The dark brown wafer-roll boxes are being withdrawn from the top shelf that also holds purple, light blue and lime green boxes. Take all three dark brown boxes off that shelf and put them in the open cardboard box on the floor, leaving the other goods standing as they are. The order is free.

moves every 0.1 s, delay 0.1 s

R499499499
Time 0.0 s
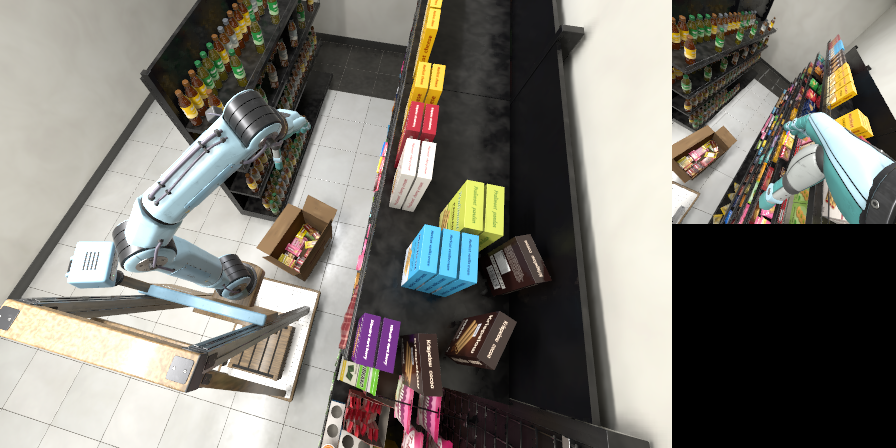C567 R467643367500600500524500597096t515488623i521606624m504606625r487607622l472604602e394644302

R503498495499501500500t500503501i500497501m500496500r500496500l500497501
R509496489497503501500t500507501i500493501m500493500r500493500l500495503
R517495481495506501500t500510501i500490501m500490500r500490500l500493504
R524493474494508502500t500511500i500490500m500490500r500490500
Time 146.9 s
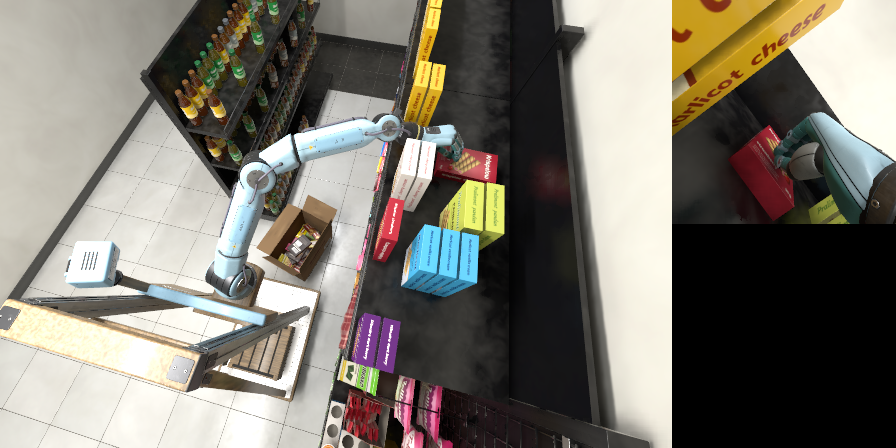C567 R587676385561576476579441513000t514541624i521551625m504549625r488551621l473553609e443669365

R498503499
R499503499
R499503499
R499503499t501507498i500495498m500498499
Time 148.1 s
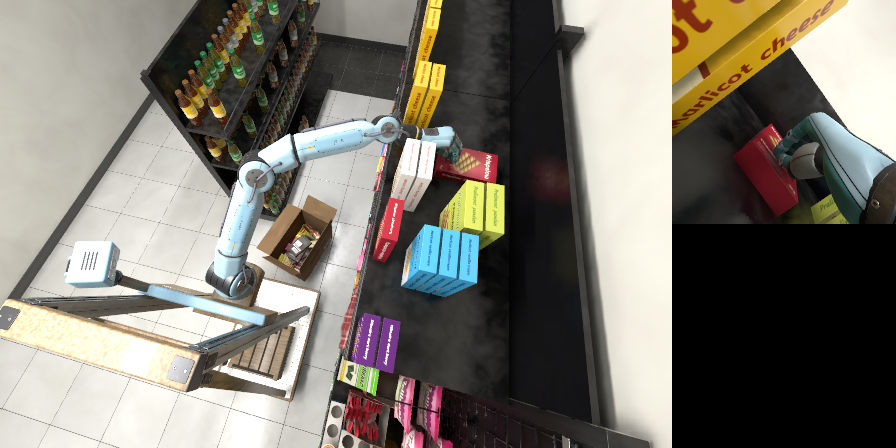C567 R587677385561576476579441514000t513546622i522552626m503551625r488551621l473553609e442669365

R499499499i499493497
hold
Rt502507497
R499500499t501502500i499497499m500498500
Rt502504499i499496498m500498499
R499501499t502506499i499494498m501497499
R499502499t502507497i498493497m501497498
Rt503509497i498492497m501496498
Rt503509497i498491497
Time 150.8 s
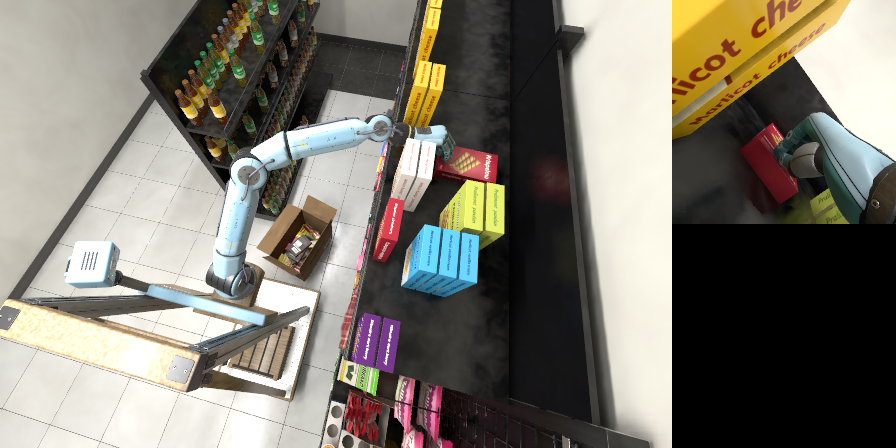C567 R582678387561575477579440514000t513548622i521552626m503552626r488547621l473549609e437668367

R508486496501500502500
R513481493501500502500t503502500i499494498r500504500l500504500
R515481492501500502500t503504499
R511487494t503506498i499493497m501497498
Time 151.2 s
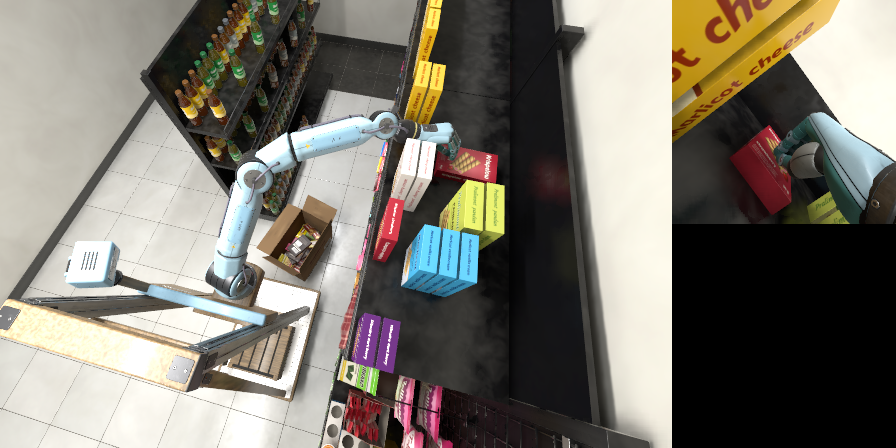C567 R585674386560577477580442513000t513546623i521551626m503551626r488549621l473551609e441668364

hold
Rt503507497i499492497m501496498
Rt503508497i499491497
Rt503505498i499493497m500496498
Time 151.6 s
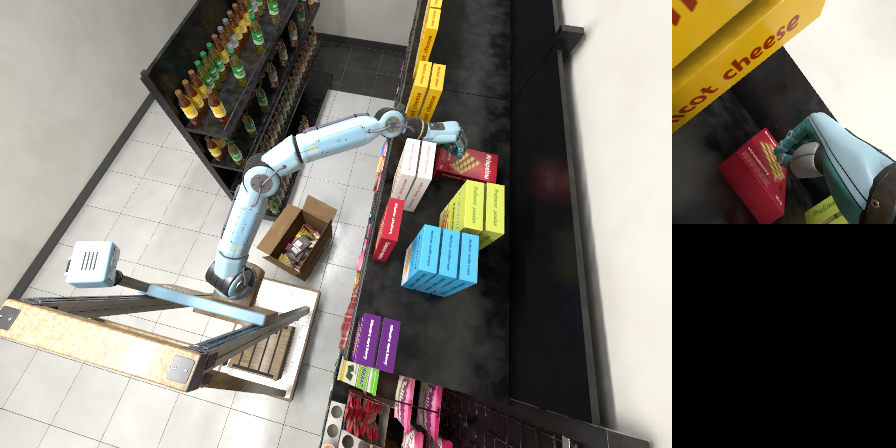C567 R588672385559578478581442513000t513546622i521552626m504551626r488551621l473553609e446669362

Rt502500500i500499500m500498499
Rt513500500i502515503m499504501r499501501
Rt535516491i504547500m498532508r498512504l497505501
Rt545530478i506573484m498565502r495549503l489525501
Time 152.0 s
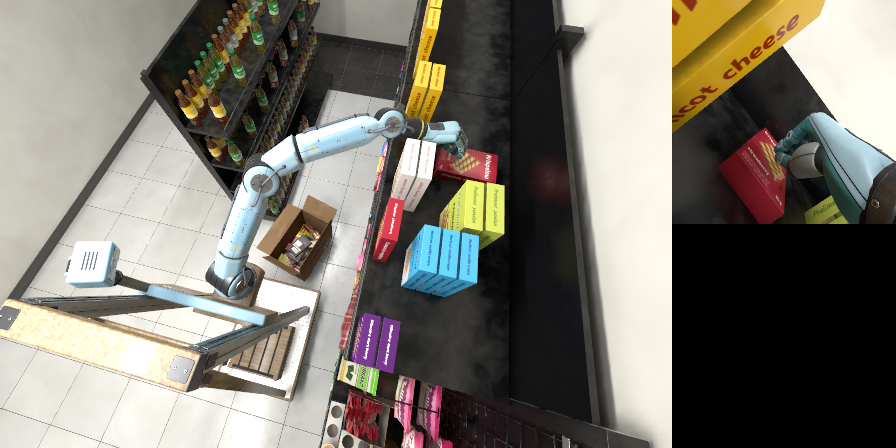C567 R588672385559578478581442513000t521546623i522560628m503554627r487552622l473554610e446669362

Rt534542464i504574469m501582483r495575488l485546493
Rt508544459i502546473m502563474r497573473l491554480
Rt496530471m502536475r500541477l497539479
Rt495514487m501509493r501513490l500516490
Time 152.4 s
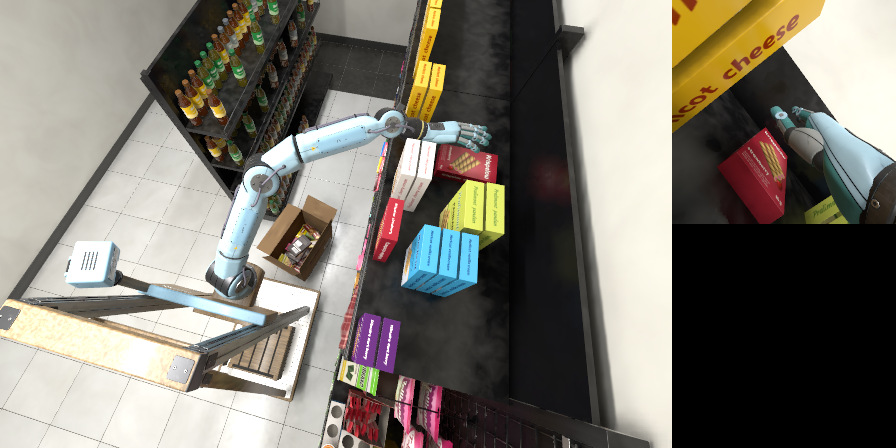C567 R588672385559578478581442513032t563595581i527639602m503643613r482634608l459607599e446669362

Rt499501500i496492507m500495504r501502498l500506495
Rt499486510i490462524m500456520r501476513l501494505
Rt490471514i490431526m500413502r504431512l506462513
Rt477459508i495422513m502411465r506408477l515429495
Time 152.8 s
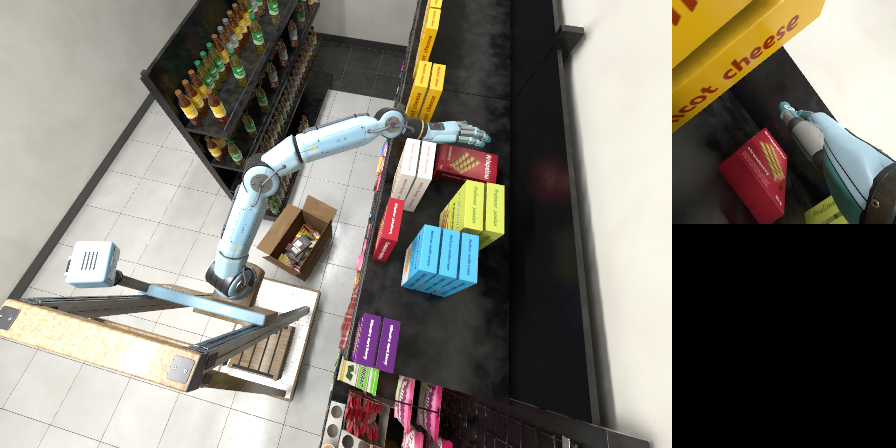C567 R588672385559578478581442513008t556595583i519617619m504619624r483624613l460612595e446669362

Rt468458496i500449501m503446449r506432453l516434465
Rt477471493i501476497m502483464r503473455l505464458
Rt488484496i500495499l505493475
Rt496495498i500497499r500500493l503500491
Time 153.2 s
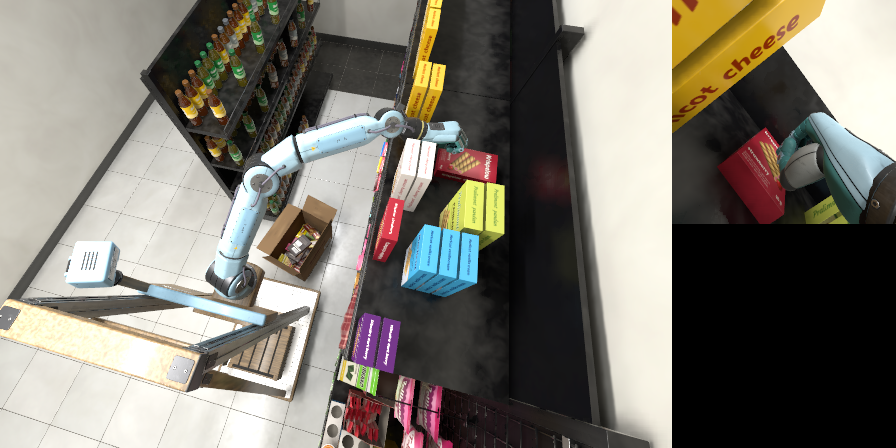C567 R588672385559578478581442513000t525549583i516553626m506544576r490540571l476538565e446669362

R499500499t497497498m500500499r500500497l501500496
R498506498i501496499l501500498
R498512497i501496499
R497515497i500497499
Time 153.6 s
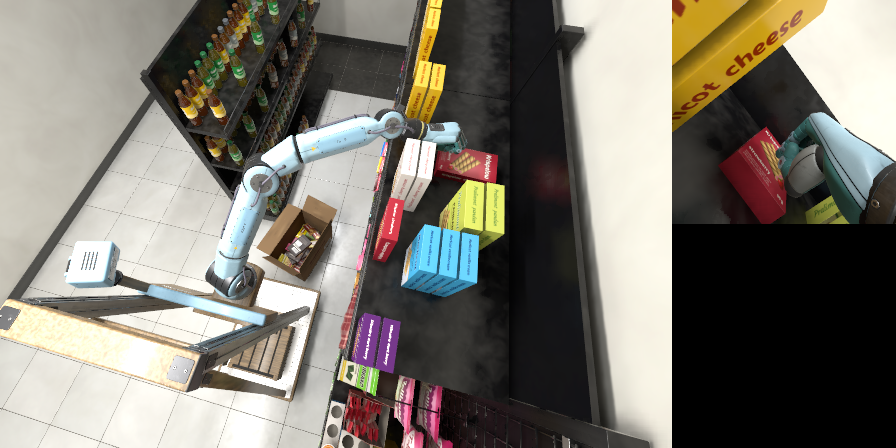C567 R588673385559578478581442513000t521545581i517549625m506544574r490540566l478538560e446669362

R498514497i500499500
R498509498
Ri500501500
hold
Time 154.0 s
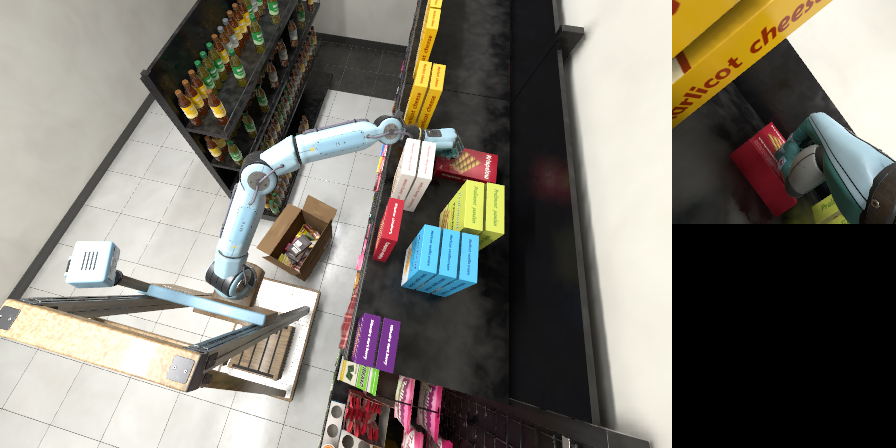C567 R588678384559577478581442513000t521545580i517547624m506544574r490540566l478538560e444668363

hold
Ri499502501
hold
R498500499
R498501499
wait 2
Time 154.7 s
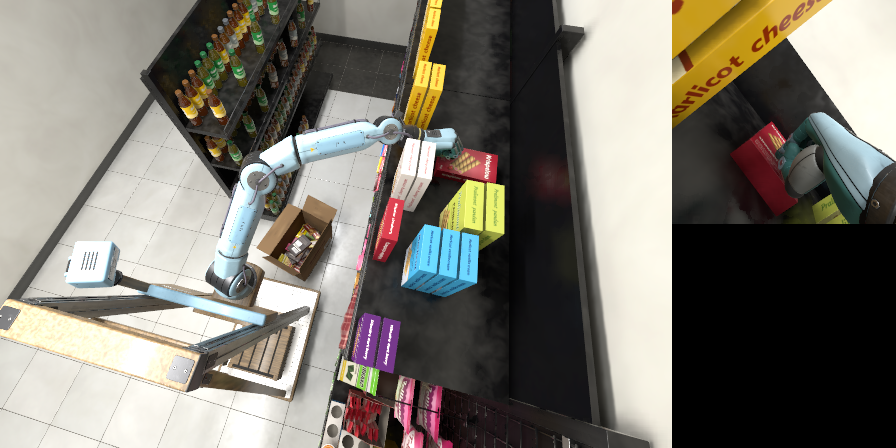C567 R588678384559578478581442513000t521544580i517548625m506544574r490540566l478538560e444668364

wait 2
R499501499
hold
Ri500499500
R497501499
R495501500
R493501501
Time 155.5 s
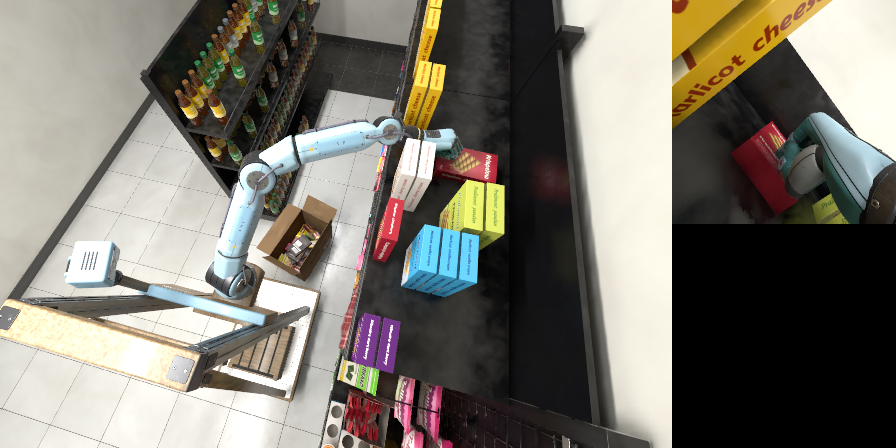C567 R587678384559577478581442513000t521544580i517550625m506544574r490540566l478538560e443668364

R491500502
R489500503
R488500504
R487500505
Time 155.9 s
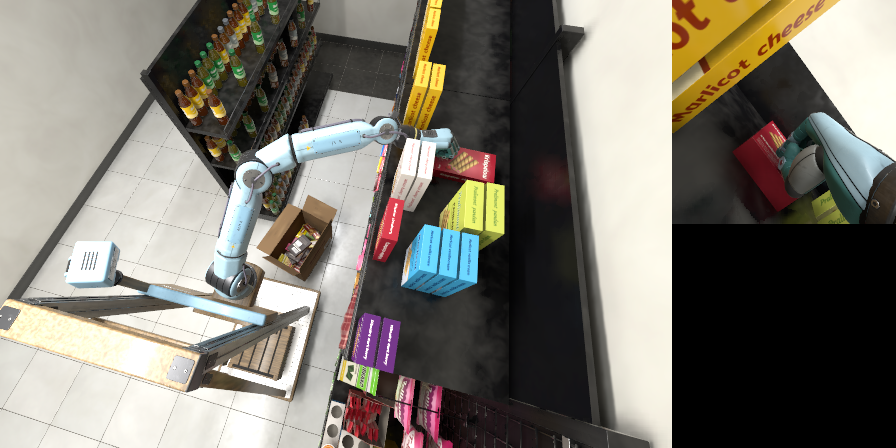C567 R585678385559577478581442513000t521544580i516552626m506544574r490540566l478538560e441667364

R488501504i501495498
R491501503i501494498
Ri501495498
R497500500i501494498
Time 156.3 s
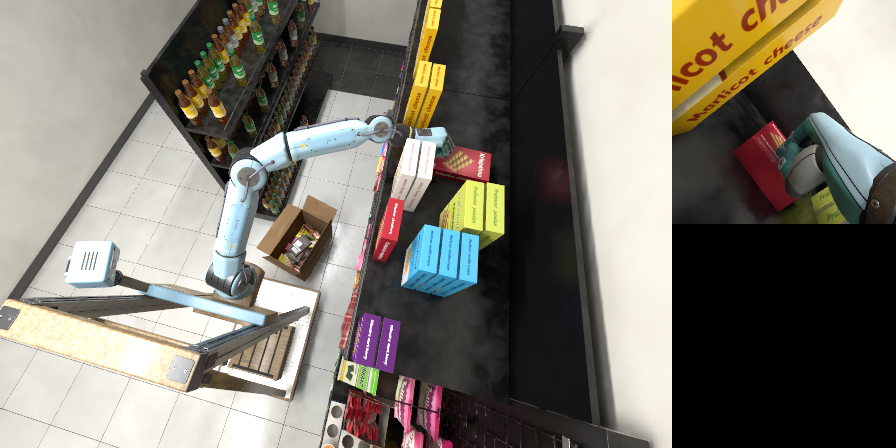C567 R582678386559577478580442513000t521544580i516553626m506544574r490540566l478538560e437667365

Ri501493498
Ri501491497
hold
R495500501501500502500i502491497
R492501503501501504500i502491497
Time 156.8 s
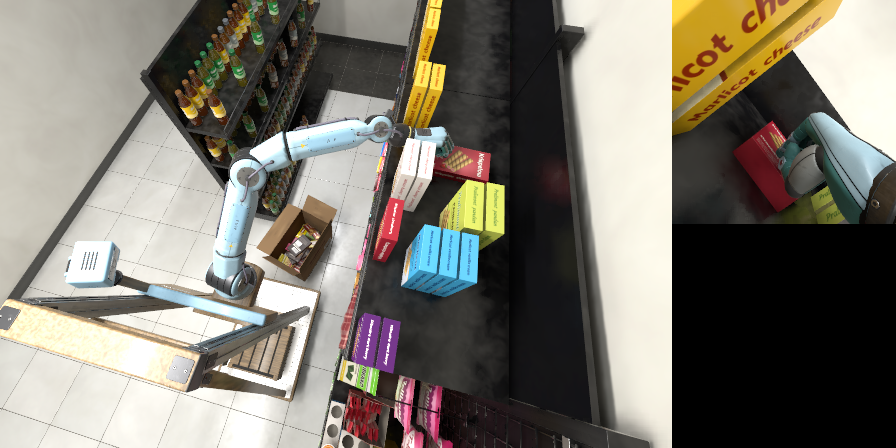C567 R581678386559577478580442513000t521544580i517551625m506544574r490540566l478538560e437666365

R490500504501501505500
R489500505502502506500i501490496
R486500505503502508500i501489496
R483500506504502509500
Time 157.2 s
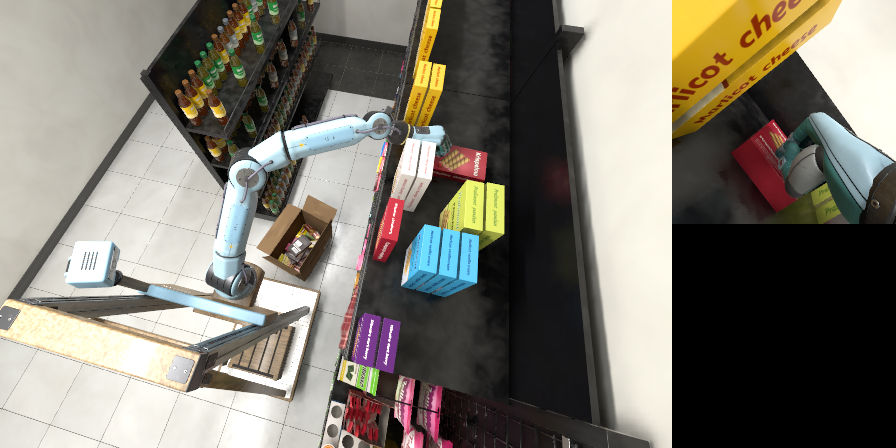C567 R579678387555580478583446511000t521544580i517550625m506544574r490540566l478538560e437666364

R481499506504501510500i502490496
R480499507504500511500
R480498506505498512500
R480498507506497513500i501492497
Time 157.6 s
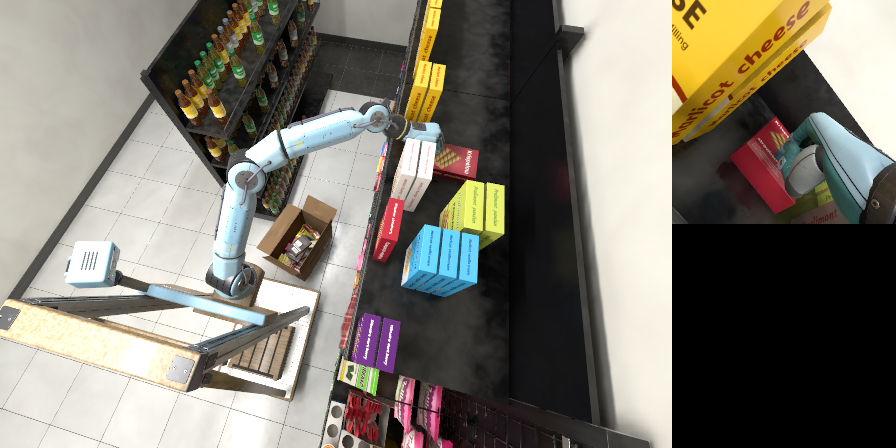C567 R573677389546587481589455507000t521544580i518547624m506544574r490540566l478538560e437664361

R481497506506497513500i501492497
R481496506506496513500i501494498
R481496505506496512500
R481495505506497511500i500497499
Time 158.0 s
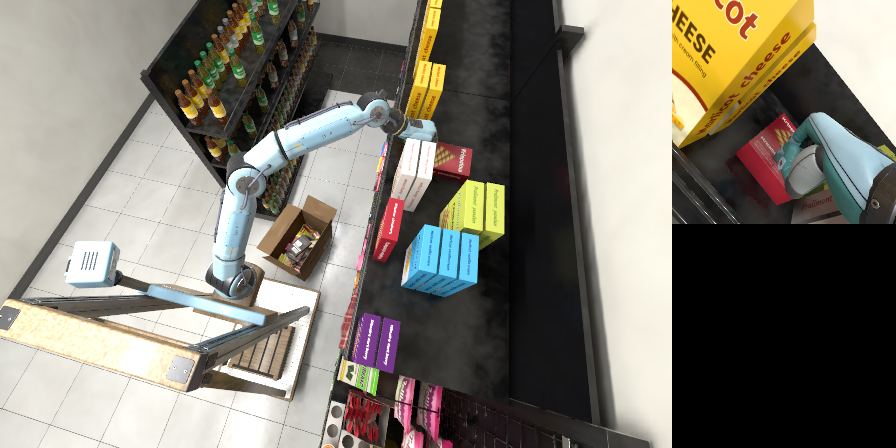C567 R566677391533594489594468507000t521544580i518543623m506544574r490540566l478538560e438661357

R481495505504498509500i500501500
R480497506503499508500i500502501
R479499506503500507500i499504502
R479500506503501506500i499502501
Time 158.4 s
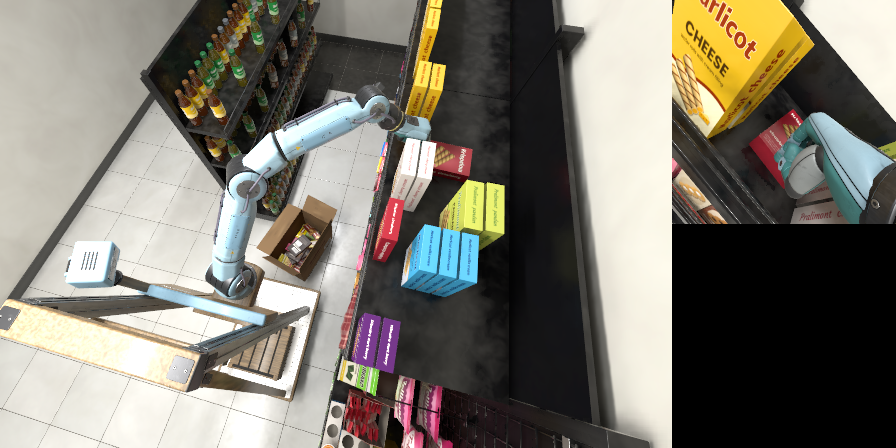C567 R560676394522597495597479509000t521544580i518543623m506544574r490540566l478538560e438660354

R482500505i499502501
R486501504501501502500
R489502502
R491502502500501501500
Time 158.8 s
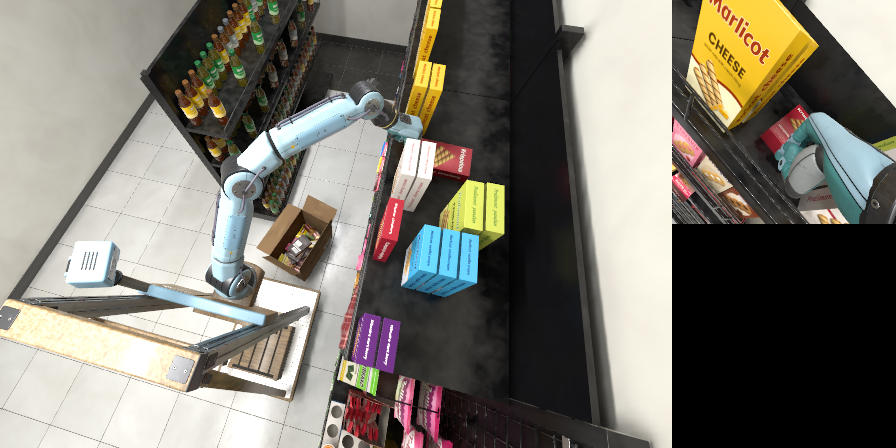C567 R553677396517599497598484507000t521544580i517546624m506544574r490540566l478538560e435659353

R493501502
hold
hold
hold
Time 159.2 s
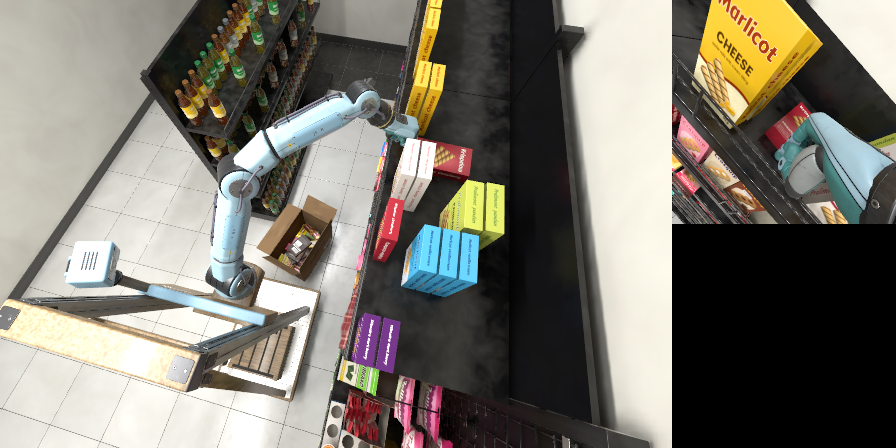C567 R551678397516599497599485506000t521544580i517546624m506544574r490540566l478538560e434658353

R505494496500500499500
R513489493499500497500
R524489488498501494500
R532491486497501491500
R538495483495501488500
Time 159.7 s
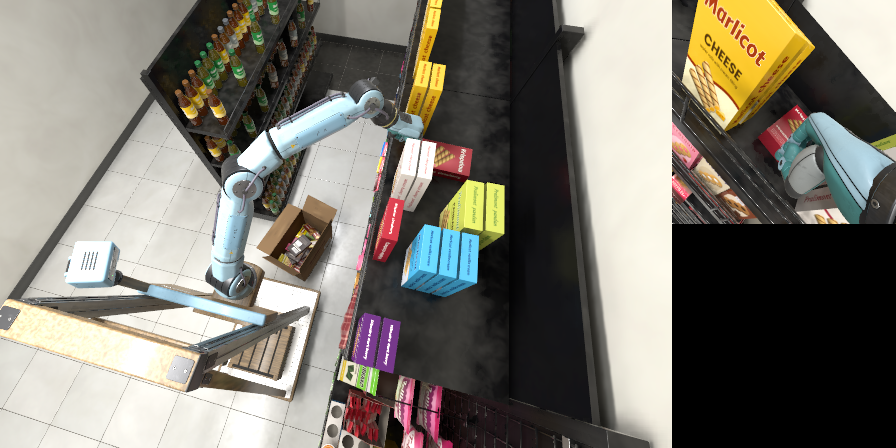C567 R556675395518598496598482506000t521544580i517546624m506544574r490540566l478538560e437659354

R540498482494502487500
R536503484493502487500
R530506487494502489500
R522508490495502491500
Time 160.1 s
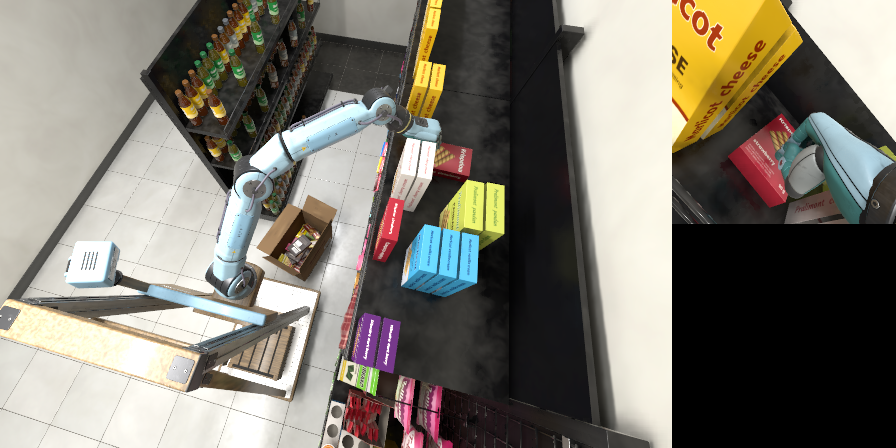C567 R570675389532594489595469506000t521544580i517546624m506544574r490540566l478538560e443663356

R515507493497502493500
R507505496
hold
hold
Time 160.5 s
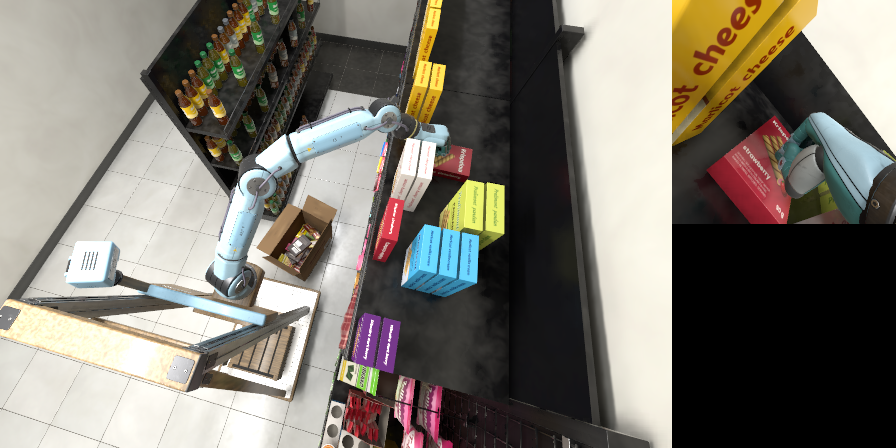C567 R577677386540590484592461506000t521544580i517546624m506544574r490540566l478538560e444665358

Ri500502501
hold
R499500499
Ri499502501
R499501499
R499502499
hold
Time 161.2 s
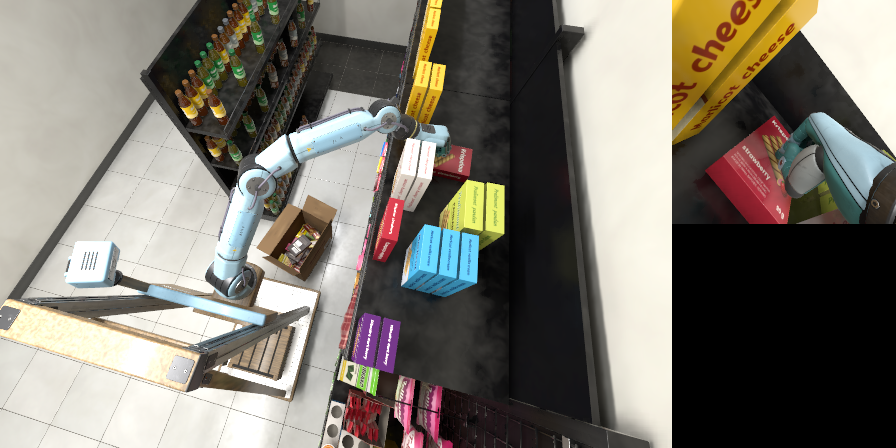C567 R577678386540590484592460505000t521544580i517548625m506544574r490540566l478538560e444665358

R499502499
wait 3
R497503500
R495503501
R493502502i500501500
R491502503
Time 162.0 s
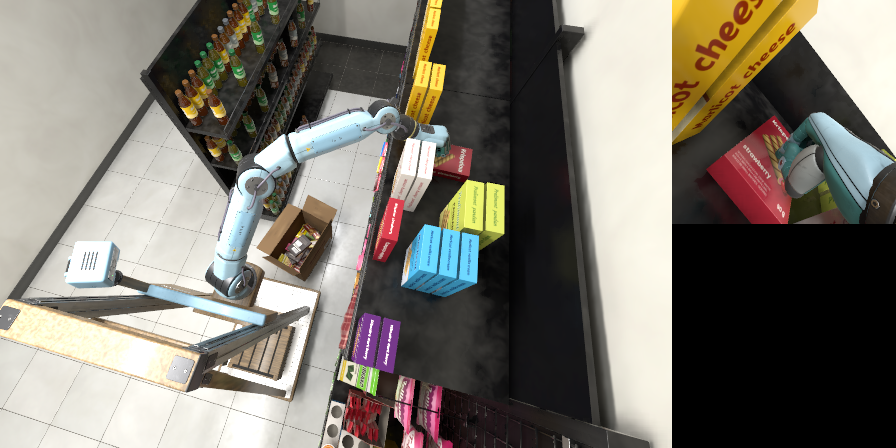C567 R577678386540590484591460505000t521544580i517550625m506544574r490540566l478538560e443665358

R489502504
R487502505i500499500
R487502505
R487502505
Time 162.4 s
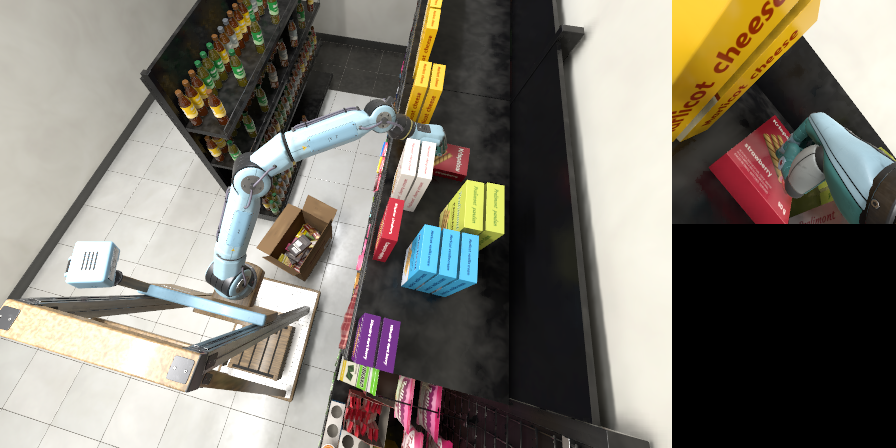C567 R574678387541590484591460505000t521544580i517551625m506544574r490540566l478538560e440664359

R487503505i501495498
R487503505
R487502505i502490497
R487503505i502489497
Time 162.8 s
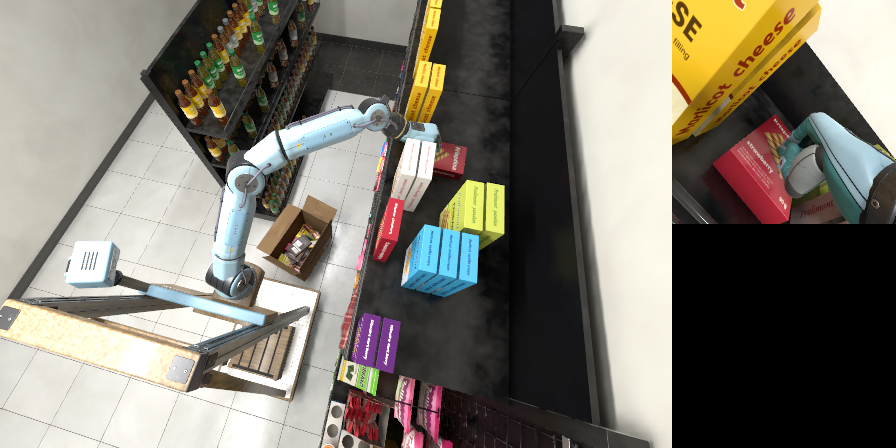C567 R570678389541590484591460505000t521544580i516556627m506544574r490540566l478538560e436662359

R487503505i502485495
R487503505i502488496
R487503505i502490497
R487503505
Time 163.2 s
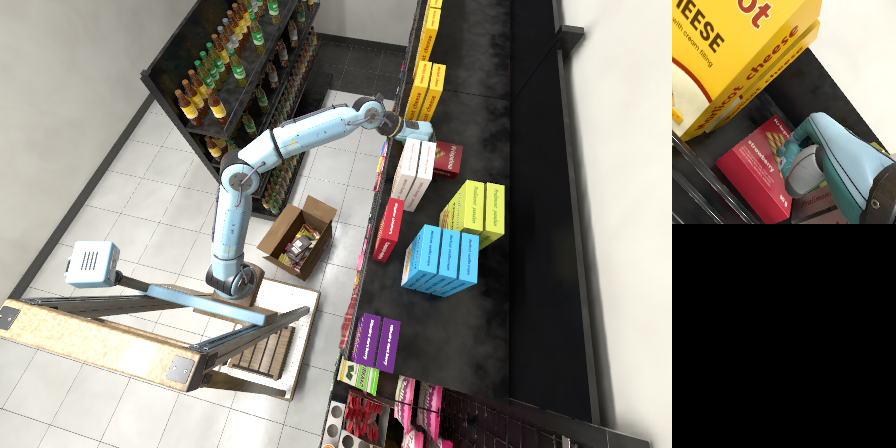C567 R566678390541590484591459505000t521544580i516552626m506544574r490540566l478538560e433661359

R488503505
R488503505i502488496
R490503504i502488495
R491503504i502488495
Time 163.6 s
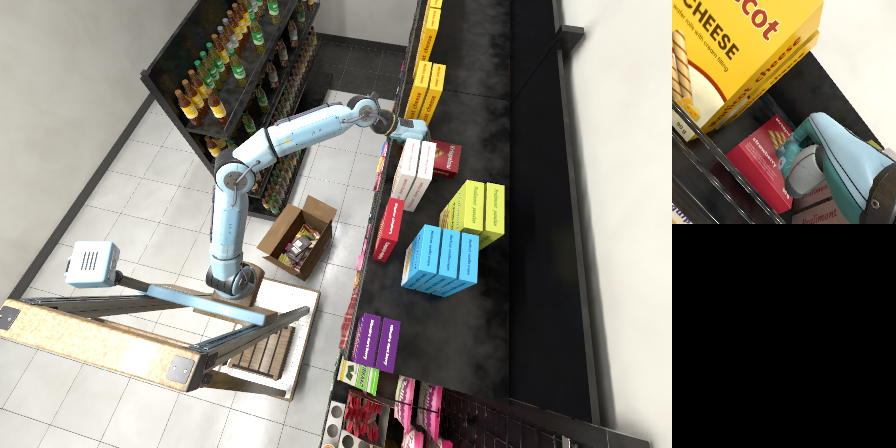C567 R563678392541590484591460505000t521544580i517551626m506544574r490540566l478538560e430660359

R493503503499500501500i502488495
Ri501491496
Ri501491497
hold
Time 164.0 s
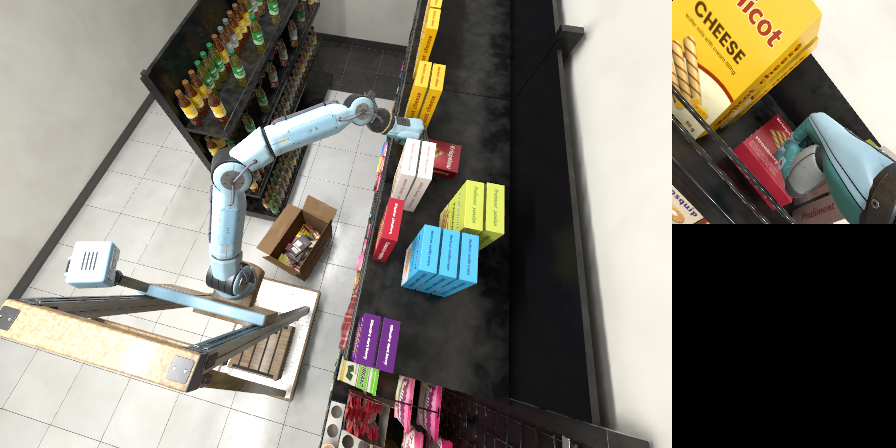C567 R561677393541590484591460505000t521544580i517548624m506544574r490540566l478538560e428659359

Ri502491496
R498502500i502490496
R498494500499499500500
R497485501497497500500
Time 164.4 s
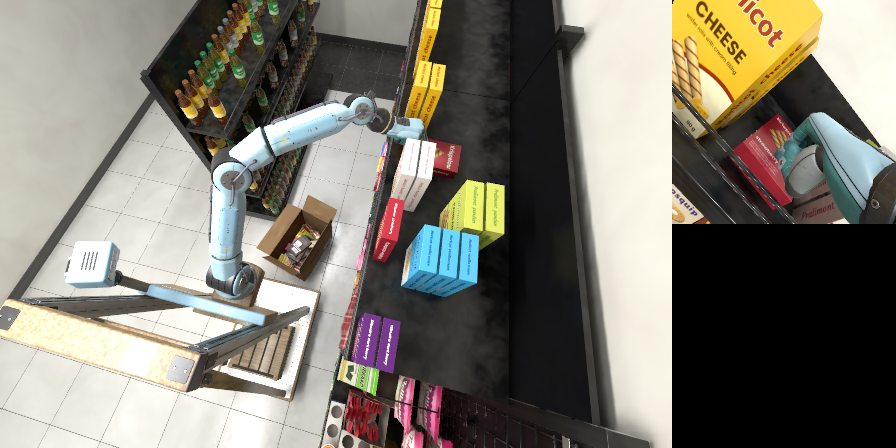C567 R561677393541590483591460505000t521544580i518548624m506544574r490540566l478538560e428659359

R493479502493492500500i501493497
R489478503490488500500i500501500
R484480504487485501500i499503501
R482482506486483501500i499504502
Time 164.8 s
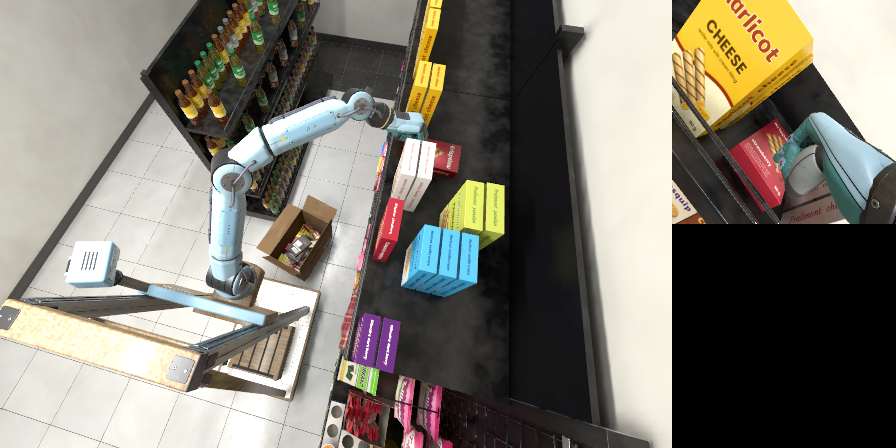C567 R559672393542589480591461515000t521544580i519541622m506544574r490540566l478538560e428658357

R480482507485482501500i499504502
R480483507485482500500i499504501
R479483507485482500500
R479484506485482500500
